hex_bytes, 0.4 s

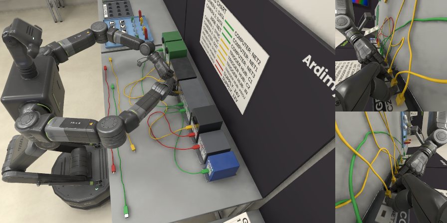R 52 846 822, 66 72 22, -32 0 95, 2, tips 18 37 124, 16 62 126, 7 45 62, -11 43 56, -22 42 51. L 28 846 931, 68 72 10, -15 -1 99, 2, tips 19 -36 123, 16 -61 125, 7 -45 62, -10 -43 56, -22 -42 51. Base. Camera 1777, 0 78 63, 100 0 0

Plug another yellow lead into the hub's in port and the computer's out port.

82A7FB77180780B80CEDF8027998177F68698188008008008008008008008008008257FB7767F980E7F1F2280584B8157F37A481780080080080080080080080080080A801800
